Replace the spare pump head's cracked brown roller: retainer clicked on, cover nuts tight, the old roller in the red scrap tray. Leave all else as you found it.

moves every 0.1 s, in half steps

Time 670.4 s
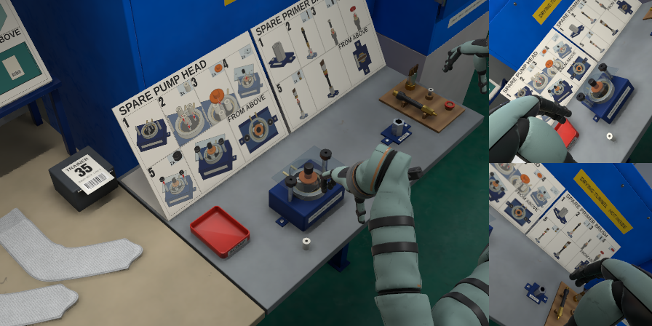C546 R614716519500600500444500583081t513490603i520589604m505590605e693670537 L541732445500600500556500417081t513510603i520411604m505410605e560722361

R504498499 L504496499
hold
Li501500500
Lm501500500
Li502500500m502500500
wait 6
Ri501500500
Rm501500500
Ri502500500m502500500
hold
hold
hold
hold
hold
B501503501
B504512505
B507524510
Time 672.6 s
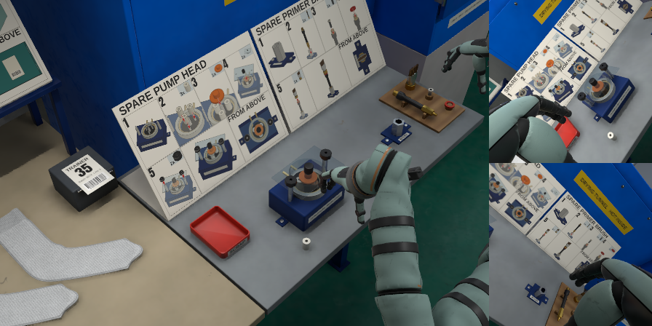C546 R614716519500600500444500583081t513490603i520589604m505590605e690670537 L541731445500600500556500417081t513510603i520411604m505410605e559723360

R490498495 B510536514
B513546518
B515553521
B516557523
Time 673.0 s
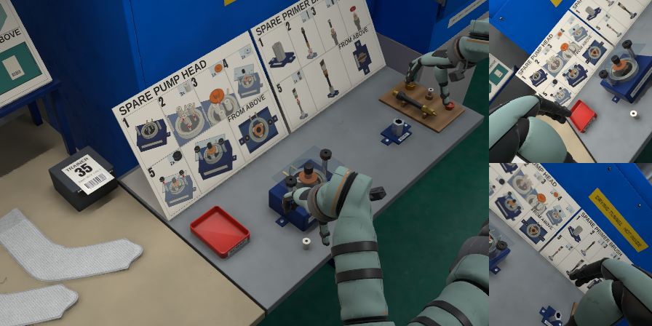C546 R587716508500600500439500579081t513490603i520589604m505590605e665670531 L519732430501600500561500421081t513510603i520411604m505410605e544723347

B516559524
B516559524
B516556523
L504496500 B514550520
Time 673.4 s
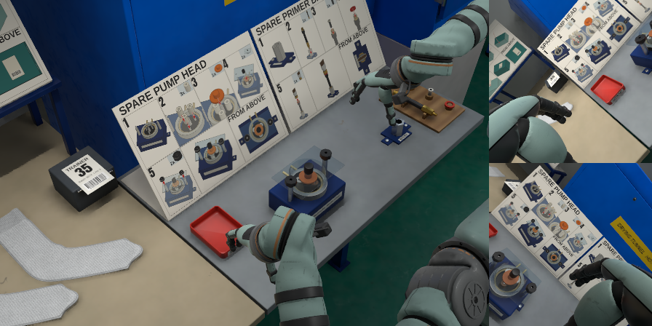C546 R557716492500600500433500574081t513490603i520589604m505590605e633669521 L495732410501600500567500425081t513510603i520411604m505410605e525723329

B512543517
B509533513
B506521508
B503509504
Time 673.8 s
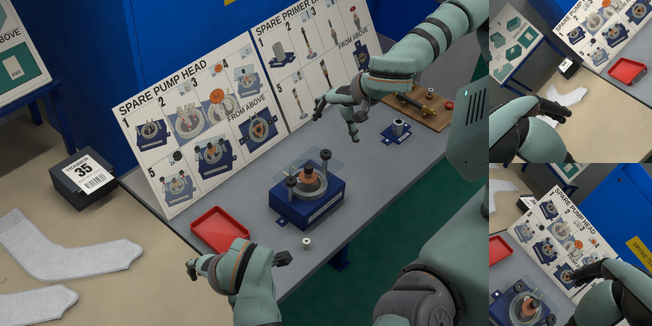C546 R539716482501600500430500572081t513490603i520589604m505590605e616670515 L480732397501600500570500428081t513510603i520411604m505410605e515722318

hold
hold
hold
hold
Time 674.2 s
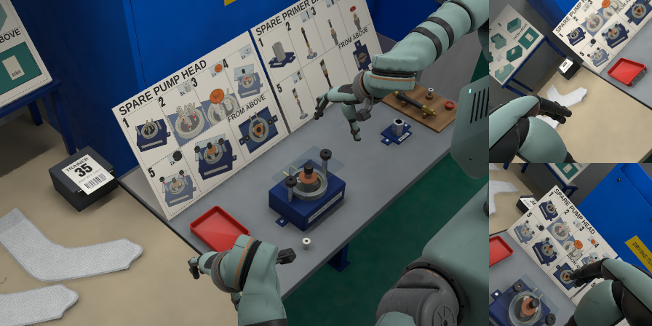C546 R541716483500600500430500572081t513490603i520589604m505590605e614670514 L482731398500600500570500428081t513510603i520411604m505410605e515722318

hold
hold
hold
hold
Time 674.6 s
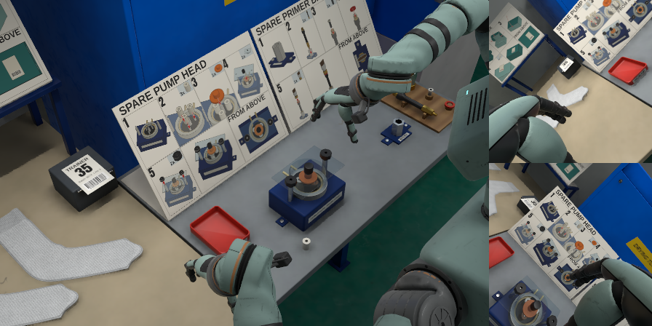C546 R539716482500600500430500572081t513490603i520589604m505590605e614669514 L481732397501600500570500428081t513510603i520411604m505410605e515722318

R504498500
R502500495496500500500
R501504485487502501500e499504503
R501508476478504504500e501504504
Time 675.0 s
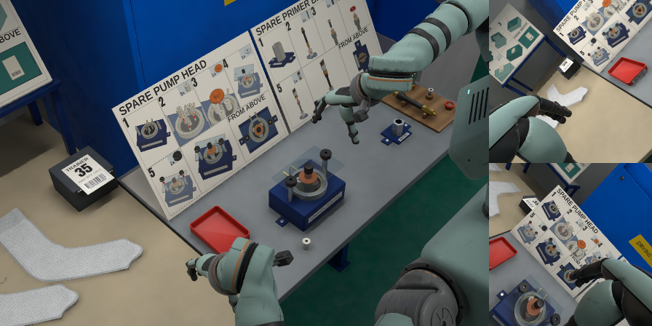C546 R540717481500600495431504572081t513490603i520589604m505590605e614670514 L481732397501600500570500428081t513510603i520411604m505410605e515723318

R502512467467506504500e501508508
R502512456457508504500e501512513 L504496500
R502510445448512503500e501514514
R503504435436518501500e504514516
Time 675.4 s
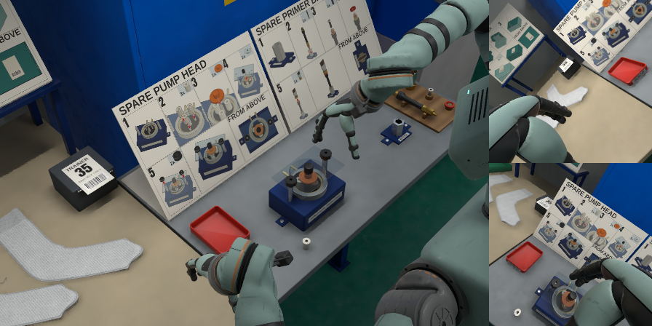C546 R539720470496593465435525572081t513490603i520589604m505590605e614672517 L481732397500600500570500428081t513510603i520411604m505410605e515723318

R503494426423524500500e505518518
R503480419412532495500e506522521
R499462421402540491500e507524523
R494444429393546484500e508526525
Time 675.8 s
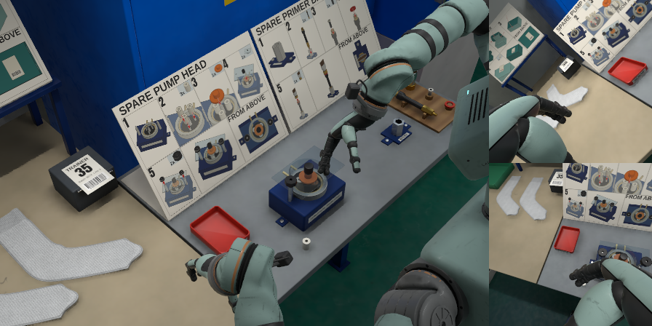C546 R538715451483554417453569555081t513490603i520589604m505590605e616676520 L481732397501600500570500428081t513510603i520411604m505410605e515723318

R488426442385552474500e509526524
R480412465377560464500e509530524
R467406493371564456500e508534525
R457406527364566448500e513534527
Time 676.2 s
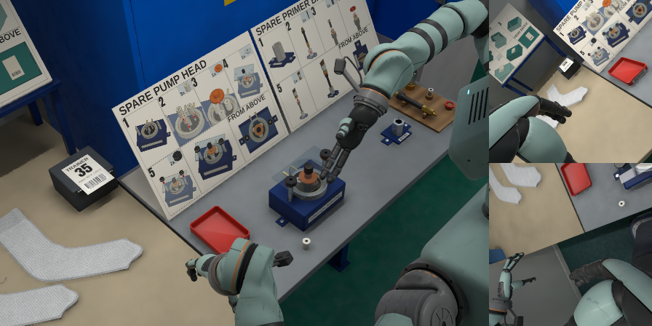C546 R532695443447481418488598485081t513490603i520589604m505590605e618681525 L481732397500600500570500428081t513510603i520411604m505410605e515723318

R452418559362566442500e514532525
R450442588360566437500
R452470613359566435500
R459502627361566434500
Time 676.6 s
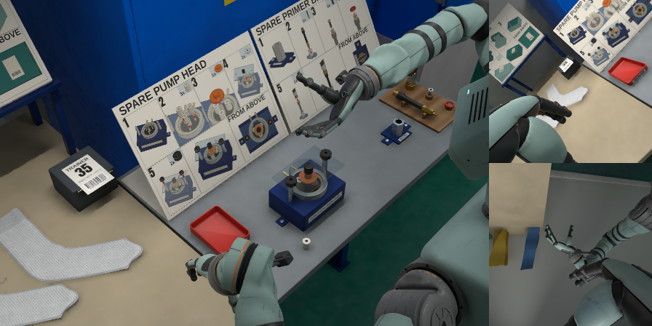C546 R519681463405468493495537407081t513490603i520589604m505590605e621687530 L481732397500600500570500428081t513510603i520411604m505410605e515723318

R472536633364566437500
R490564628369568439500
R507584617377568443500
R526596601389568446500
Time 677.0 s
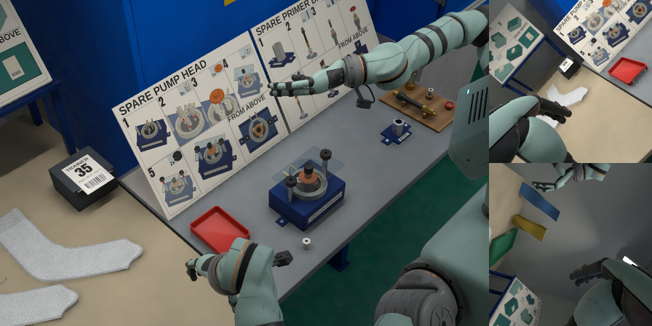C546 R515694490412527539453464420081t513490603i520589604m505590605e625694534 L481732397501600500570500428081t513510603i520411604m505410605e515723318

R543604582401570448500e513520510
R553602565413568452500e510520509
R563594551425564456500e514518509
R566582537437560460500e511514506
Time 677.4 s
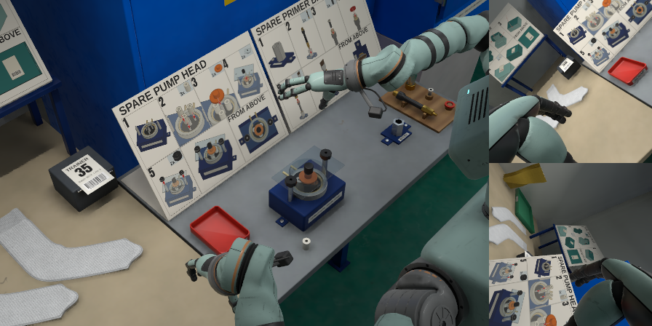C546 R525719507454583533411455490081t513490603i520589604m505590605e629699536 L481732397501600500570500428081t513510603i520411604m505410605e515723318

R565570524449554464500e508512505
R562558517459546467500e506512504
R556546511469538471500e506512504
R550534506478532476500e503510503
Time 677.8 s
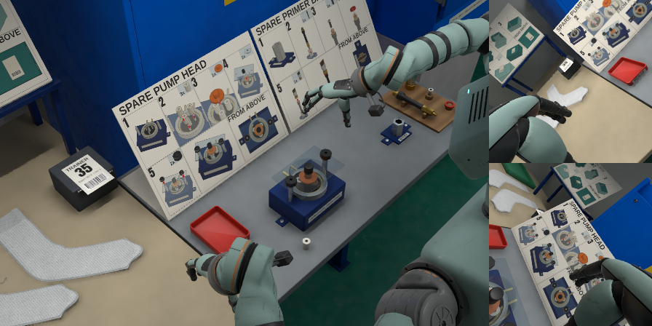C546 R541736512489599508409487540081t513490603i520589604m505590605e631701538 L481732397500600500570500428081t513510603i520411604m505410605e515723318

R538524504484524481500e501506502
R527514503489516487500
R515506501495508493500
hold
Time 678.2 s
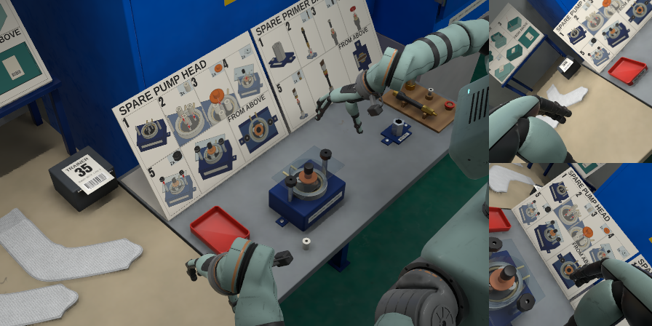C546 R547740512500600500415500552081t513490603i520589604m505590605e632702538 L481732397500600500570500428081t513510603i520411604m505410605e515723318

hold
hold
hold
R504496499
R506494498
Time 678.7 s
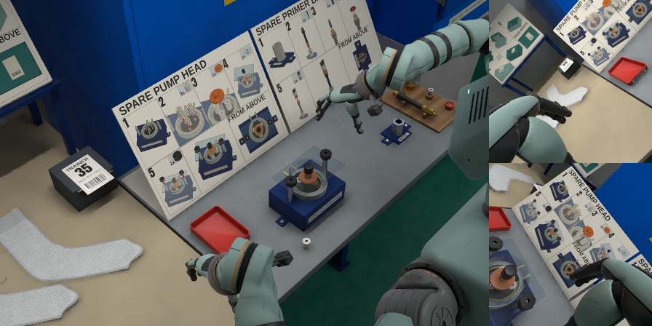C546 R547740512500600500415500552081t513490603i520589604m505590605e632701538 L481732397500600500570500428081t513510603i520411604m505410605e515723318

hold
hold
hold
Le493508505
Le485524510
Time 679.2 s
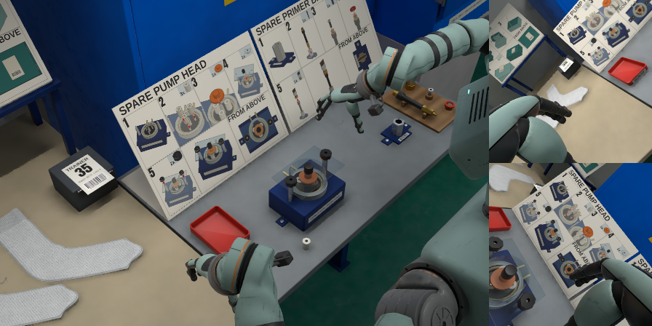C546 R547740512500600500415500552081t513490603i520589604m505590605e632701538 L481732397500600500570500428081t513510603i520411604m505410605e515723318

Le478536515
Le475532518
Le478532521
Rt500504501i500492501m500495500 L507498506500504500500t500496501i500508501m500505500e477528524
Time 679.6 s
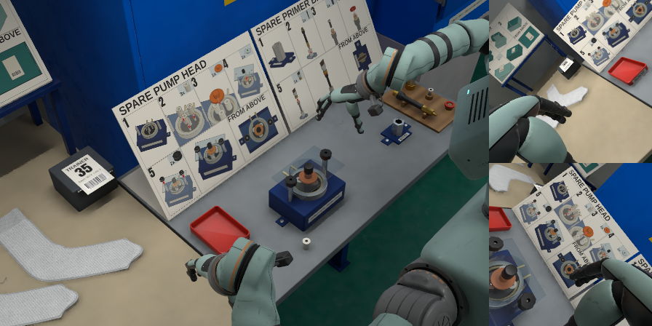C546 R547740512500600500415500552081t513490603i520589604m505590605e632701538 L481732397501600500570500428081t513510603i520411604m505410605e510731322

Rt500510501i500487501m500489500 L512500519500512500500t500490501i500513501m500511500
Rt500511501i500487500m500488500 L520504535500522500500t500489501i500513500m500512500
R504498500t500513500i500489500m500488500 L525506548500530500500t500487500i500511500m500512500
Rt500511500i500488500m500488500 L526506556500536500500t500489500i500512500m500512500
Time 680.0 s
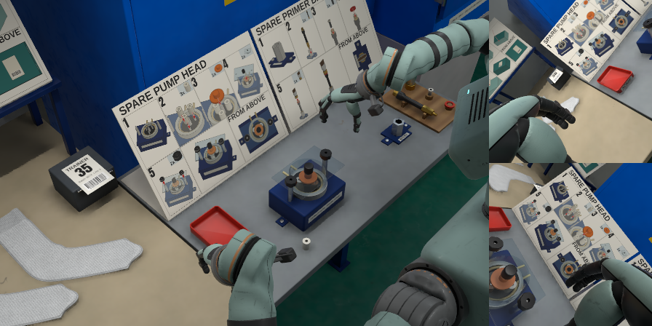C546 R547739512500600500415500552061t513502605i520574605m505577605e632701538 L484733405501600500558499418061t513498605i520426605m505423605e506731326

Rt500512500i500489500m500488500 L527508558500538500500t500489500i500511500m500512500
Rt500511500i500495500m500490500 L529510559503538501500t500489500i500505500m500510500e476486531
Rt500504500i500497500m500495500 L529508557503538501500t500496500i500503500m500505500e476486531
Rt500503500i500498500m500497500 L529508557502538499500t500497500m500503500
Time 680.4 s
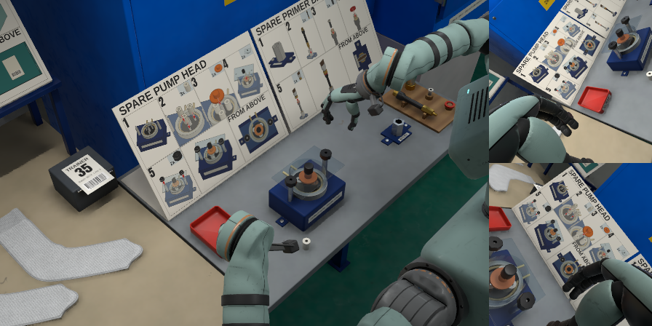C546 R547740512500600500415500552038t513514605i520564605m505564605e632701538 L490736418500600499532499405038t513486605i520436605m505436605e500727332

Rt500502500 L529508559502538499500t500498500i500502500
Rt501516497i499492499m500492498 L529510559502538499500t501485497i499508499m500508498
Rt500502500i500499500m500498500 L528508560502538499500t500499500i500501500m500501500
Ri500502500m500501500 L525508559504538500500t500502500m500499500e469490548
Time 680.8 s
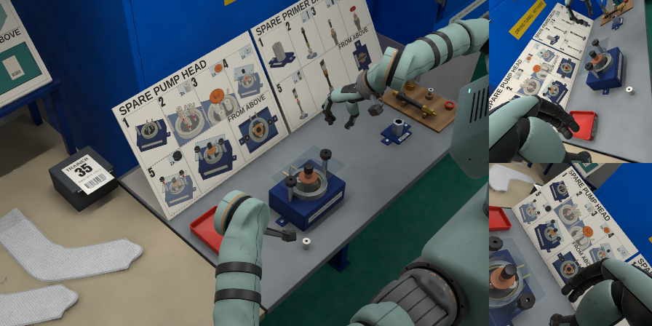C546 R547740512500600500415500552024t513522604i519559605m505559604e632701538 L496739431500600498503498400025t513479604i519441605m505441604e496717339

Re498504501 L526508556504538500500i501496500e459530565
L527508558502538499500
L528508560502538499500i500499500
Rt500499500 L529510559502538499500
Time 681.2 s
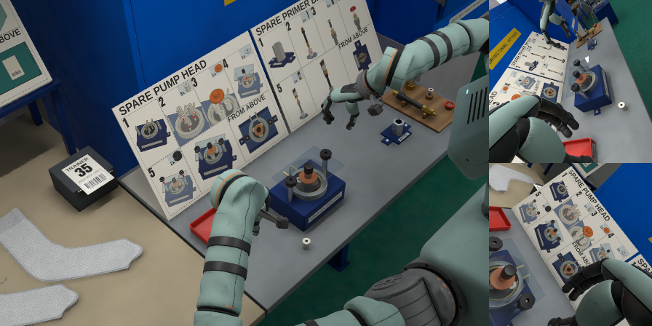C546 R547740512500600500415500552033t513517605i520563605m505562605e632701538 L501741444500600499474499403034t513484604i520437605m505438605e486725356

L529508559503538501500
L529508559503536501500
L529508557502536499500
L529508557500538500500
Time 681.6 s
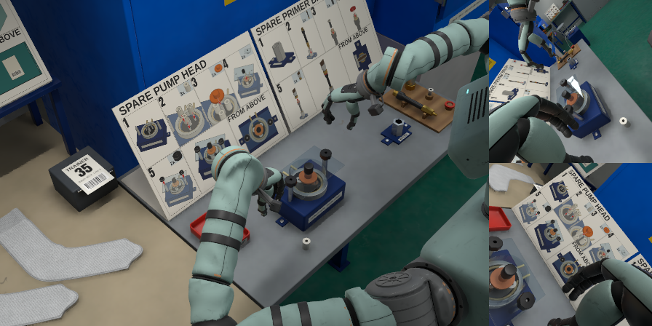C546 R547740512500600500415500552034t513516605i520563605m505562605e632701538 L507744458501600500447500415034t513484604i520437605m505438605e482732375

L527510558501538502500
R499502498 L527510558503536501500
R496510495 L528508556502536499500
R491518493 L528508556502536499500
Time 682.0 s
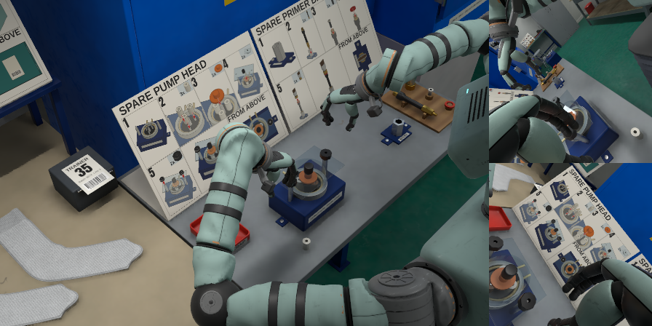C546 R547741512500600500415500552034t513516605i520563605m505562605e631702538 L512747471501600499425500434034t513484604i520437605m505438605e482735394

R486528491 L527508558503536501500
R484532491498500501500 L525508554501534502500e525510580
R484528493 L523508549501532502500
R486522492 L520506541503528501500
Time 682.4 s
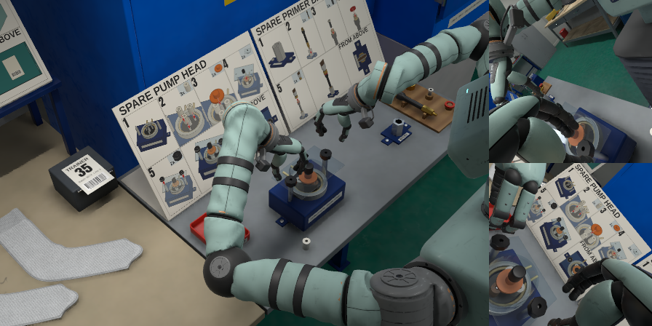C546 R543748510500600499415500552034t513516605i520563605m505562605e627706538 L518749484500600499410500457034t513484604i520437605m505438605e487736412

R491514493 L515502528503520501500
R496508495 L510500515500510500500
R500502496 L506498504500504500500
hold
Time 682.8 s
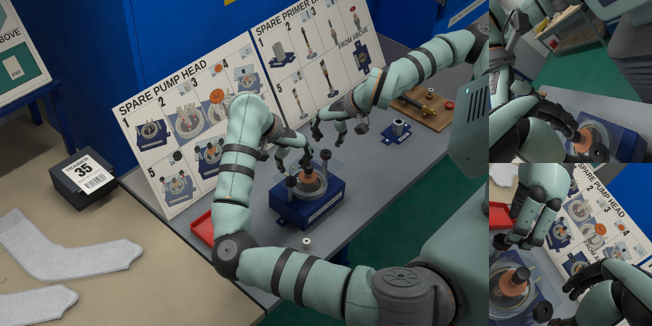C546 R541751510500600499415500552034t513516605i520563605m505562605e625707538 L520750489500600500406500467034t513484604i520437605m505438605e490735418

hold
hold
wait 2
L501494497
R501496497
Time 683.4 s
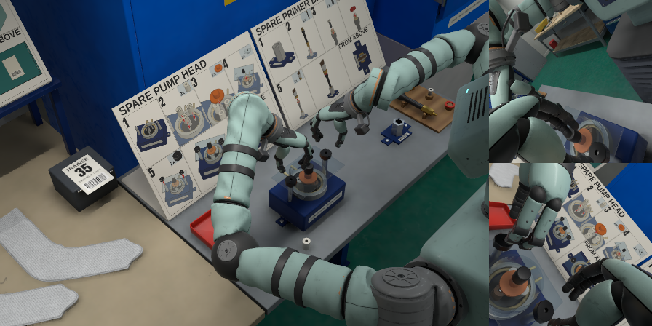C546 R541751510500600499415500552034t513516605i520563605m505562605e625707538 L520750489500600500406500467034t513484604i520437605m505438605e490735418

hold
hold
R498508494 L498508494
R495520491502500499500 L496522491
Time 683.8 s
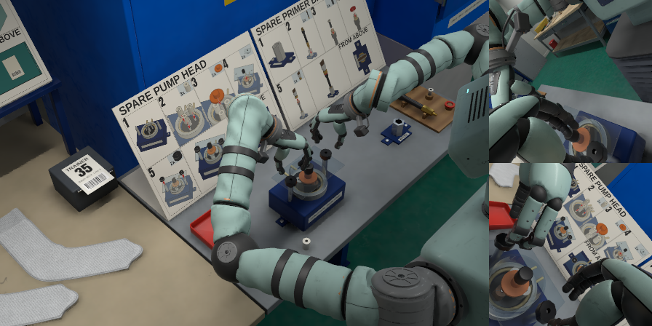C546 R541752509500600500415500552034t513516605i520563605m505562605e624708538 L519752488500600500406500467034t513484604i520437605m505438605e490736417

R498526494 L497528493
R500528496t500503500i500498500m500498500 L499530496t500497500i500502500m500502500
R501526497t500509500i500492500m500492500 L502526499t500492500i500508500m500508500
R502518499t500512500i500488500m500488500 L504520499t500488500i500512500m500511500
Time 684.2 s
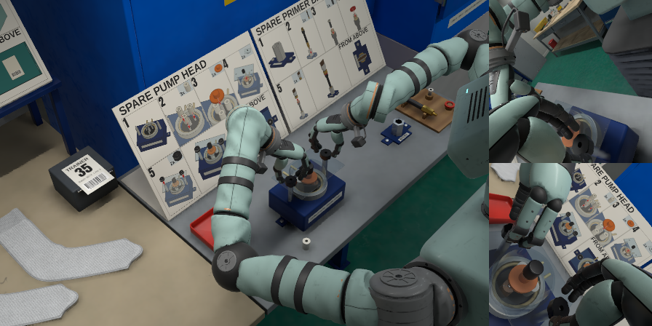C546 R540758509500600500415500552028t513519605i520560605m505560605e623712538 L519758488500600500406500467029t513481604i520440605m505440605e490741416

R504512499t500503500i500496500m500497500 L502512499t500495500i500502500m500502500
R503508497t501515495i499495498m500494497 L501508497t500494498i499501499m500502499
R501506497t504533484i498485494m499485492 Lt501489497i499503499m500505498
Rt507545470i497475489m499477487 Lt501488497i499506499m500507498
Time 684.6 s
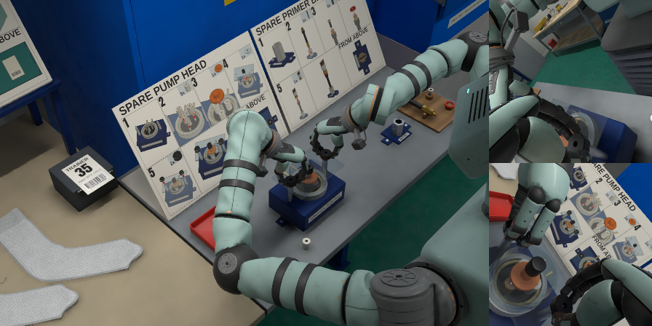C546 R541760509500600500415500552019t512525604i520556605m505556604e623713539 L519760488500600500406500467021t513477604i520444605m506443605e490742415

Rt508545469 Lt501488497m500508498
Rt508545469i498474488m500476487 Lt501487497i500506499m499508498
Ri501473488 Lt502486496
R500500500500498500500 L500500500500498500500t502484496i499506498m499509497
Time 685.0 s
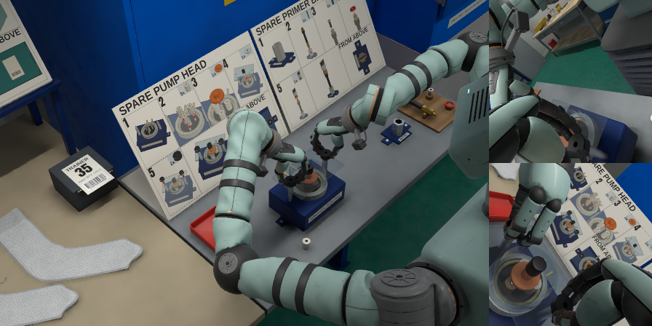C546 R541760509500600501415500552018t513525604i518557605m503555604e623713539 L519760488500600500406500467020t513477604i520446605m505444605e490742415

R499500498499488498500 L499500498500488500500
R499500498499452498500 L499500498500452500500t501482495i499506498m500509497
R499500498499414498500 L499500498500414500500t501481494i499507498m500510496e485520450
R501500497499396498500 L499500498500396500500
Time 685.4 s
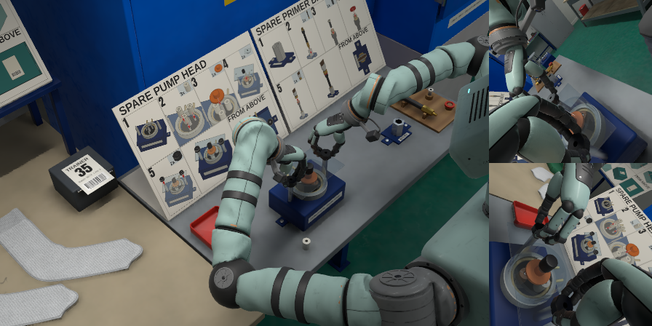C546 R541760509501600501400501509018t513526604i518557605m503556604e628717540 L519760488500600499430499428019t513476604i520446605m505444605e488744409

R499500498498392501500e517550504 L499500498502392499500t501480493i499508498m500511496
R499502498498392501500 L499500498502390499500t501479493e488486470
R499502498498392501500 L497500497502392499500t501478492i499509497m499512495
R499500496499392498500 L497500497502392499500
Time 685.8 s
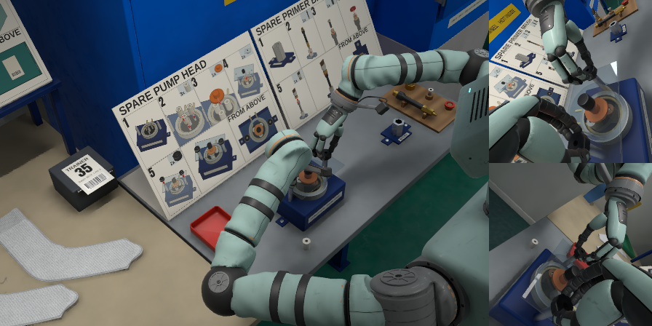C546 R541760509500600500426500433018t512526604i518557605m503556604e628726540 L519760488500600500506500400019t513476604i521446605m505443605e485740403

R499500496499392498500t505537480i499479492m501481491 L499500496502392499500t501483494i498508497m499510496
R498500494500390500500t501514496i500493498m501493498 L499500496500392500500t500494498i499503499m500504499
R500500494500398500500t501500500i499501500m499500500 L499498496500400500500t500501500i500499500m501500500e518430564
R500500494500438500500t501499500i499502500m499501500 L499498496501438502500t499502500i500499500m501499500
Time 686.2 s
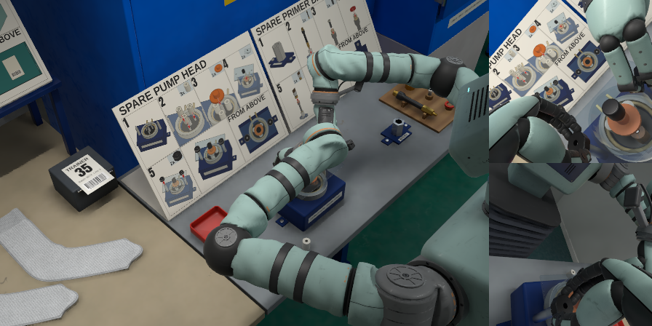C546 R541760509500600500487500401020t512523604i519557605m504556605e612728535 L519760488501600500569499427021t514477604i521444605m506443605e487726414

Rt501499499i499502500m499502500 Lt499502500i500498500m500498500
Rt500499499i500502500m500503500 Lt499502500i500498500m500498500
R502496495502510499500t500495499i500506500m500506500 L500496496500510500500t500505500i500494500m500495500
R503496497502548499500t500493500i501505500m501506500 L500496496500548500500t500505500i499494500m500497500
